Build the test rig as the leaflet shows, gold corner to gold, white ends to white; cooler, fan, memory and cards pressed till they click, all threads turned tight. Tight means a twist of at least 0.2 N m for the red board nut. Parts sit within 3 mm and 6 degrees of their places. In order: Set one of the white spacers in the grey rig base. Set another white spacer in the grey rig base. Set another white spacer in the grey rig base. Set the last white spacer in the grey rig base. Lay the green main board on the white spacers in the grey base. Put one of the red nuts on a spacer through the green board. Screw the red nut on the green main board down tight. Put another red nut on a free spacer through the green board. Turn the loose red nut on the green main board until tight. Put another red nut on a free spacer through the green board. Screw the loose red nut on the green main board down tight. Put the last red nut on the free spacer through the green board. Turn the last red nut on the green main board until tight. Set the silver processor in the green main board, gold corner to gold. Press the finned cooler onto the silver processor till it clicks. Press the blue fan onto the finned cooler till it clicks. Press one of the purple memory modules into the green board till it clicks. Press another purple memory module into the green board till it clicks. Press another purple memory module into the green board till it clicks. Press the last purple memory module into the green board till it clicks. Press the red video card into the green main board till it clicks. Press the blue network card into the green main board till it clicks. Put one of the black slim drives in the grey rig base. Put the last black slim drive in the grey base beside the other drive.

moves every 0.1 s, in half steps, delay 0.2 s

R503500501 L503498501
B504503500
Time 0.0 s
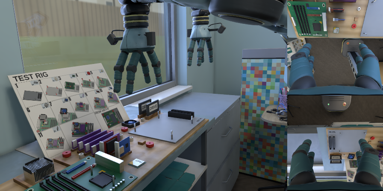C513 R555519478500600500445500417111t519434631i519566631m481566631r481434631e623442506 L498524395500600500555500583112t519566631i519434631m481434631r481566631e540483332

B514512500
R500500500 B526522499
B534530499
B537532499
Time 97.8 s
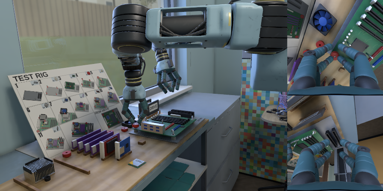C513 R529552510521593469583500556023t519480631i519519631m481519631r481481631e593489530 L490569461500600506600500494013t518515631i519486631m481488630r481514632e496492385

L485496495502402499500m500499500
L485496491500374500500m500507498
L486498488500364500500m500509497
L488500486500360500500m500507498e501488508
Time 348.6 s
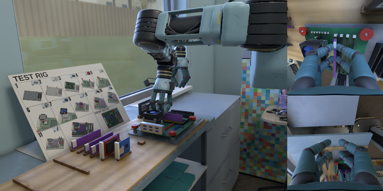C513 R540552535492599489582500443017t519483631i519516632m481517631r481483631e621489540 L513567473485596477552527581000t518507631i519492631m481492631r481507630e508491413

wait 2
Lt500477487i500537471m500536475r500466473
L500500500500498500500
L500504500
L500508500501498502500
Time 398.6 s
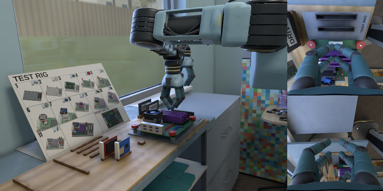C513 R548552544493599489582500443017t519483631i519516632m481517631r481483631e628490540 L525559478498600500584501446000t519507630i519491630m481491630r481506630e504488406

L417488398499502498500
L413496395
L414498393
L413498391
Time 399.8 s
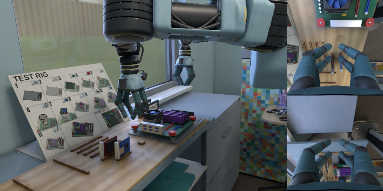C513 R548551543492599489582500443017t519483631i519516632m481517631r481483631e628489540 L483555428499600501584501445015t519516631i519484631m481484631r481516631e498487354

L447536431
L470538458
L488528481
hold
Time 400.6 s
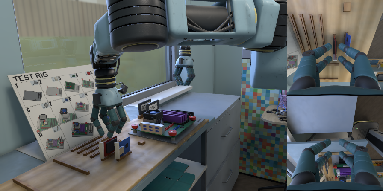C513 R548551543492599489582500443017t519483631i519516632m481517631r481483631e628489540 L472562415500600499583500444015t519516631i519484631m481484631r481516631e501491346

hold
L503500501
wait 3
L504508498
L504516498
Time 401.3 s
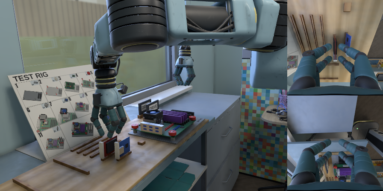C513 R548551543492599489582500443017t519483631i519516632m481517631r481483631e628489540 L473562415500600499583500444015t519516631i519484631m481484631r481516631e501491346

L503528497502498499500
L501536497
L501536497
L502528499
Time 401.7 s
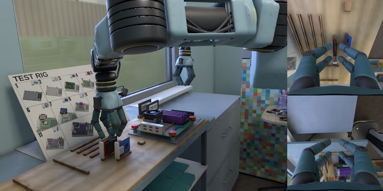C513 R548551543492599489582500443017t519483631i519516632m481517631r481483631e628489540 L473566415500600500584500445015t519516631i519484631m481484631r481516631e501492346

L502516499
hold
hold
Lt500495500i500506500m500505500r500494500
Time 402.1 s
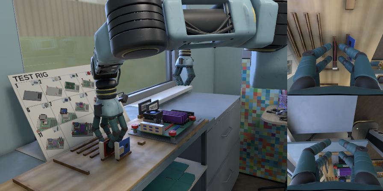C513 R548551543493599489582500443017t519483631i519516632m481517631r481483631e628489540 L473570415500600500584500445015t519516631i519484631m481484631r481516631e501493347

hold
Lt500495500m500505500r500494500
Lt500497500i500501500m500501500r500494500
Lt500491496i500514494m500513494r500486494
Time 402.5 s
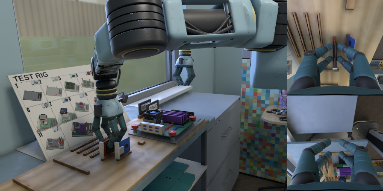C513 R548551543492599489582500443017t519483631i519516632m481517631r481483631e628489540 L473570415500600500584500445008t519512632i519487632m481487632r481512632e501493347

Lt500476485i500537475m500536476r500465475
Lt500465472i500550451m500549452r500453452
L502500499t500464470i500550444m500550446r500452446
Li500550444r500453447
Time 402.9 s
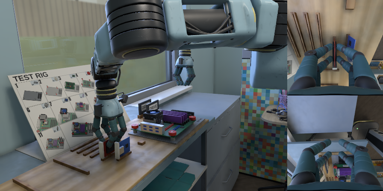C513 R548551543493599489582500443017t519483631i519516632m481517631r481483631e628489540 L473570415500600500584500445004t519509630i519489631m481488631r481509631e501493347

Lt500466472
Li500550445
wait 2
L503482497
L503460497e502480499
L502424499e504470494
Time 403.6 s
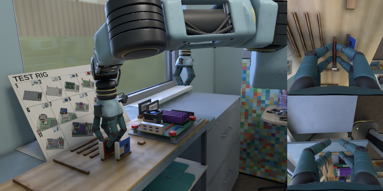C513 R548551543493599489582500443017t519483631i519516632m481517631r481483631e628489540 L473570415500600500584500445003t519508629i519489631m481489631r481508631e501493347

L505398502
L527394519
L554408541501500502500
L580438562
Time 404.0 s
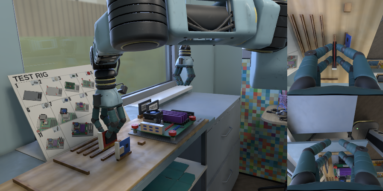C513 R548551543492599489582500443017t519483631i519516632m481517631r481483631e628490540 L474556415500600501584500445003t519508629i519489631m481489631r481508631e502488345

L597466577
L608486583501500502500
L611494586t499466474i500550444m500549446
L614498587503498501500e480480588
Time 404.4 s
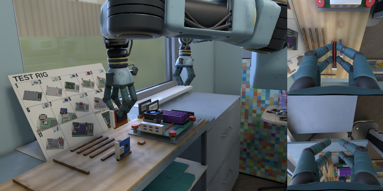C513 R548551543493599489582500443017t519483631i519516632m481517631r481483631e628490540 L486548425499600501584501445003t519508629i519489631m481489631r481508631e499485351

L614500587503498501500
L614502587
L611508586503500501500
L599532576
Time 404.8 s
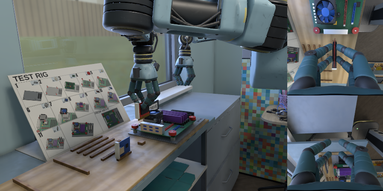C513 R548551543493599489582500443017t519483631i519516632m481517631r481483631e628489540 L504548440497600501584503446003t518508629i519489631m481489631r481508630e497482366

L579554560
L552564537
L527560517
L510540504
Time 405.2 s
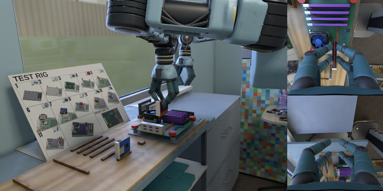C513 R548551544492599489582500443017t519483631i519516632m481517631r481483631e628489540 L519554452496600501584504446003t518508629i519489631m481489631r481508630e496484381

hold
hold
hold
hold
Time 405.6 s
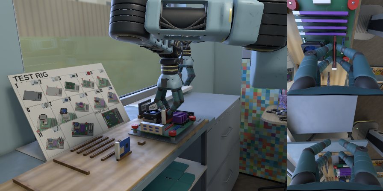C513 R548551544492599489582500443017t519483631i519516632m481517631r481483631e628489540 L521560453497600502584504446003t518508629i519489631m481489631r481508630e496486383

hold
hold
Lt501466475i500550443m500549445
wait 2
L498500496
L498504496500498500500
L498506496
L499508498497498499500
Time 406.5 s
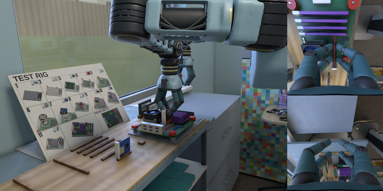C513 R548551544492599489582500443017t519483631i519516632m481517631r481483631e628489540 L521560453497600502584504446003t519508629i519489631m481489631r481508631e496487383

L499510498
L501510497497498499500
L501512497
L501510497
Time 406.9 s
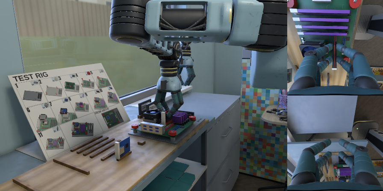C513 R548551544492599489582500443017t519483631i519516632m481517631r481483631e628489540 L521562453497600501585502447003t519508629i519489631m481489631r481508631e496487384

L501510497
L501510497
hold
L498498496
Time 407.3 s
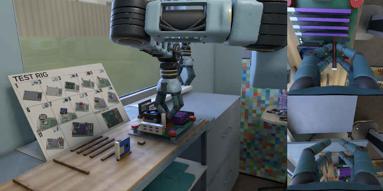C513 R548551544492599489582500443017t519483631i519516632m481517631r481483631e628489540 L521564453498600500585502447003t519508629i519489631m481489631r481508630e496488384

hold
Lt499467475i500550442m500549444
hold
hold
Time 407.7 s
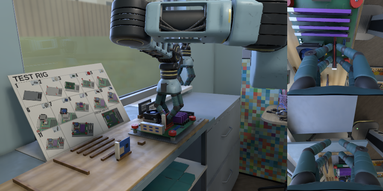C513 R548551544492599489582500443017t519483631i519516632m481517631r481483631e628489540 L521564453498600501585502447003t519508629i519489631m481489631r481508631e496488384

hold
L498490496500500500500
L498484496
L500484496
hold
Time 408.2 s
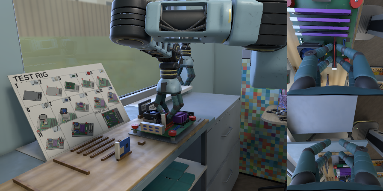C513 R548551544492599489582500443017t519483631i519516632m481517631r481483631e628489540 L520563453498600501585502447003t518508629i519489631m481489631r481508630e496488383

hold
hold
hold
L499500498
L499504498499500498500
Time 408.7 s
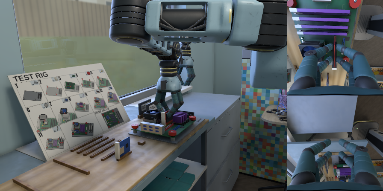C513 R548551544492599489582500443017t519483631i519516632m481517631r481483631e628489540 L520562453498600500585502447003t518508629i519489631m481489631r481508630e496487383

L501508497
L501510497t500467476
L501510497
L501510497
L501498497
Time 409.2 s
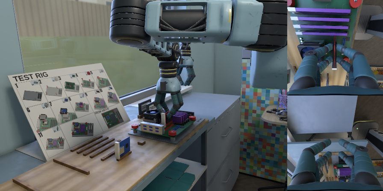C513 R548551544492599489582500443017t519483631i519516632m481517631r481483631e628489540 L520563453499600500585501447003t519508629i519489631m481489631r481508630e496488384

hold
hold
hold
hold
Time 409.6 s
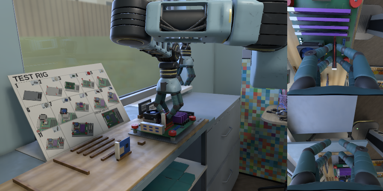C513 R548551544492599489582500443017t519483631i519516632m481517631r481483631e628489540 L520563453499600500585501447003t519508629i519489631m481489631r481508630e496488384

hold
L501494497
L501490497
hold
hold
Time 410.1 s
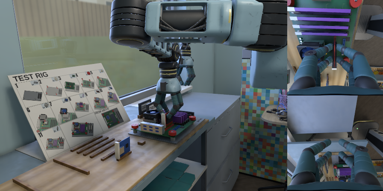C513 R548551544492599489582500443017t519483631i519516632m481517631r481483631e628489540 L520563453499600500585501447003t519508629i519489631m481489631r481508630e496488383

hold
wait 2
L503502501
L503504503t500467477
L503508503
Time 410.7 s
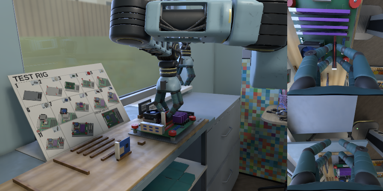C513 R548551544492599489582500443017t519483631i519516632m481517631r481483631e628489540 L520562453499600500585501447003t519508629i519489631m481489631r481508630e496488384

L503510501
L502510499
L501508497
L501498497
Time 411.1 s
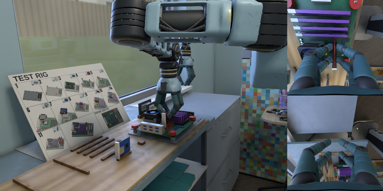C513 R548551544492599489582500443017t519483631i519516632m481517631r481483631e628489540 L521563454499600500585501447003t519509630i519489631m481489631r481508630e496489385

hold
hold
hold
hold
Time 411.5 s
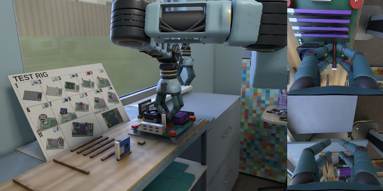C513 R548551544492599489582500443017t519483631i519516632m481517631r481483631e628489540 L521564454499600500585501447003t519509630i519489631m481489631r481508630e496489385

hold
hold
L501492497
L501486497
hold
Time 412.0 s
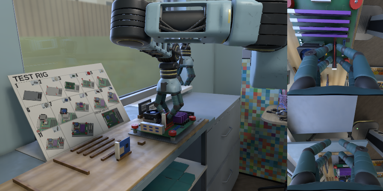C513 R548551544492599489582500443017t519483631i519516632m481517631r481483631e628489540 L521563454499600500585501447003t519509630i519489631m481489631r481508630e496489384

hold
hold
hold
hold
L499502498502502499500
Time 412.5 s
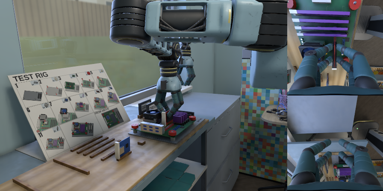C513 R548551544492599489582500443017t519483631i519516632m481517631r481483631e628489540 L521562454499600500585501447003t519509630i519489631m481489631r481508630e496488384

L499504498t500468478i500549441m500549443
L498508496
L498510496
L499510498
L501508497
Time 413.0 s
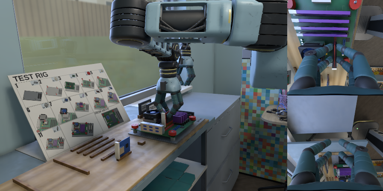C513 R548551544492599489582500443017t519483631i519516632m481517631r481483631e628489540 L520563454499600501585501447003t519509630i519489631m481489631r481508630e496489384

hold
hold
hold
hold
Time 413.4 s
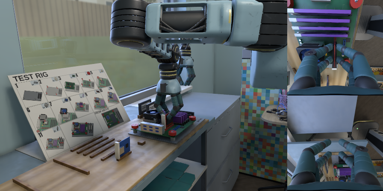C513 R548551544492599489582500443017t519483631i519516632m481517631r481483631e628489540 L521564454499600501585501447003t519509630i519489631m481489631r481508630e496489384

L500504500
L500510500
L499514498
L499518498
hold
Lt500465471i500549447m500549448
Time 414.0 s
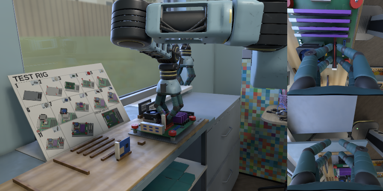C513 R548551543492599489582500443017t519483631i519516632m481517631r481483631e628489540 L521564454499600501585501447003t519509630i519489631m481489630r481508630e496489384

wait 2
L499522498499500498500
L499526498
hold
L499526498
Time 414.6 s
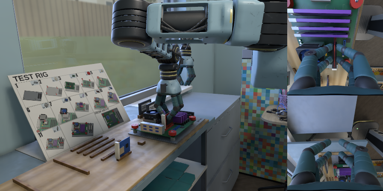C513 R549551543492599489582500443017t519483631i519516632m481517631r481483631e628489540 L521565454499600501585501447003t519508629i519489631m481489630r481508630e496490384

hold
hold
L499512498
L499502498t500472481i500543463m500543464r500459464
L499500498t500489495i500518491m500518491r500483491
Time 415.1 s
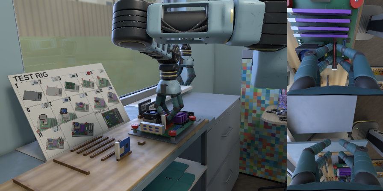C513 R548551543492599489582500443017t519483631i519516632m481517631r481483631e628489540 L521565454499600501585501447003t519508629i519489631m481489630r481508630e496490384

L499500498t500501500i500499500m500499500r500501500
Lt500503500i500497500m500497500r500503500
hold
hold
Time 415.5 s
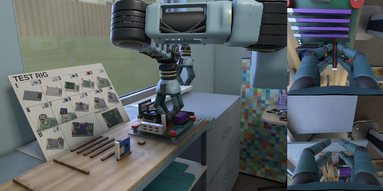C513 R548551544492599489582500443017t519483631i519516632m481517631r481483631e628489540 L521565454499600500584501446008t519512630i519487631m481487631r481511631e496490384

hold
Lt500499500
hold
Lr500499499
hold
Lt500499499r500499500
hold
L501490497
L501474497
L491454489t500501501i500506498m500505498r500495498
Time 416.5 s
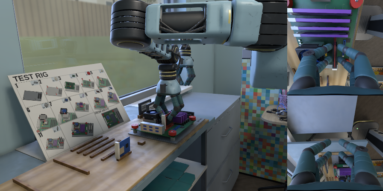C513 R548551544492599489582500443017t519483631i519516632m481517631r481483631e628489540 L521564454500600500584501447010t519512629i519486631m481486630r481512631e496489384

L474438470t500494498i500517493m500516493r500484493
L453446444t500487495i500526487m500525487r500476487
L431470418t500503502i500495502m500495502r500507502
L431494418
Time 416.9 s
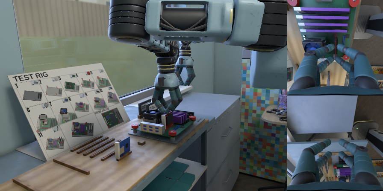C513 R548551544492599489582500443017t519483631i519516632m481517631r481483631e628489540 L517556450499600501584501446000t519509628i519497627m481493628r481505628e496486378

L455504443
L480504472i500493502
Lm500498501
hold
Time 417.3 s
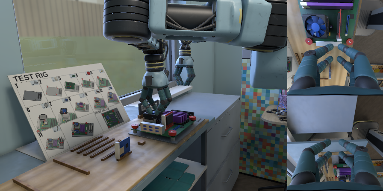C513 R548551543492599489582500443017t519483631i519516632m481517631r481483631e628489540 L508555440500600501584501446011t519514631i519487631m481486631r481514631e496487365

hold
hold
L492502486
L480504474
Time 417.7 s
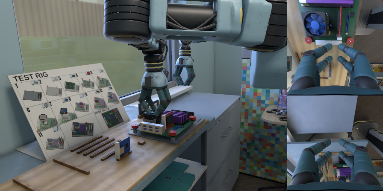C513 R548551544492599489582500443017t519483631i519516632m481517631r481483631e628489540 L508556440500600500584501447013t519514631i519485631m481485631r481514631e496487365

L460510450
L440514429500502500500
L425518414
L419518404
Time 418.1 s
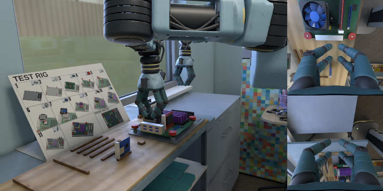C513 R548551544492599489582500443017t519483631i519516632m481517631r481483631e628489540 L502557433500600501584501446013t519514631i519485631m481485631r481514631e497488358

L419518404
L423518409
L439514426
L455510445
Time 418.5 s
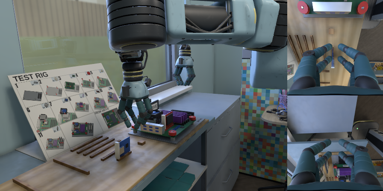C513 R548551543492599489582500443017t519483631i519516632m481517631r481483631e628489540 L489560418500600501584500446013t519514631i519485631m481485631r481514631e502491344

L475506467498502501500
hold
L498500494
hold
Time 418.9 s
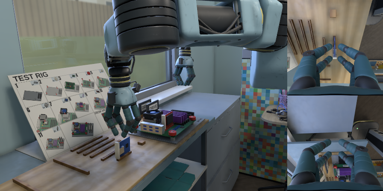C513 R548551543492599489582500443017t519483631i519516632m481517631r481483631e628489540 L483561411500600500584500445013t519514631i519485631m481485631r481514631e504492339

hold
hold
hold
L503498501
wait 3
L502508499500498500500
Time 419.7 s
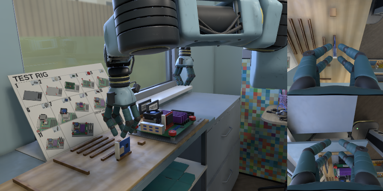C513 R548551543492599489582500443017t519483631i519516632m481517631r481483631e628489540 L483561411500600500584500445013t519514631i519485631m481485631r481514631e504492339

L501518502500496500500
L501532502500494500500e494502511
L501538502e494502511
L502536499500496500500
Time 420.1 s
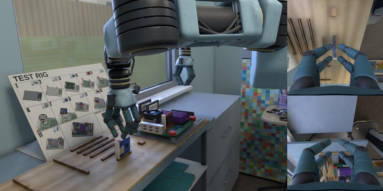C513 R548551543492599489582500443017t519483631i519516632m481517631r481483631e628489540 L483564412500600500585500447013t519514631i519485631m481485631r481514631e504492340

L502528499
L502516499
L502508499
hold
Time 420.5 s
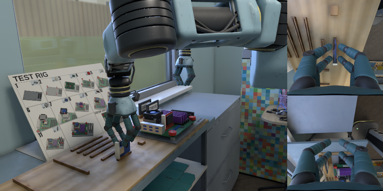C513 R548551543493599489582500443017t519483631i519516632m481517631r481483631e628489540 L483569412500600500585500448013t519514631i519485631m481485631r481514631e503493341

Lt500496500i500505500m500505500r500496500
hold
Lt500495500i500505500m500505500r500495500
Lt500495500i500505500m500505500r500495500
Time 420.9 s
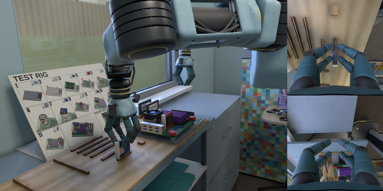C513 R548551543492599489582500443017t519483631i519516632m481517631r481483631e628489540 L483570412500600500585500448007t519512631i519488631m481488631r481512631e503493341

Lt500495500i500505500m500505500r500496500
Lt500495500i500505500m500505500r500495500
Lt500499500i500502500m500502499r500497500
Lt500484491i500523486m500524485r500478487
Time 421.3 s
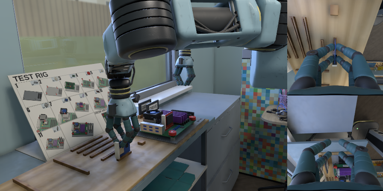C513 R548551543492599489582500443017t519483631i519516632m481517631r481483631e628489540 L483569412500600500585500448000t519508632i519493632m481491632r481507631e503493341

Lt500471478i500541464m500542463r500461466
Lt500463467i500547444m500548444r500454446
Lt500465469r500455447
hold
Li500546446m500548444
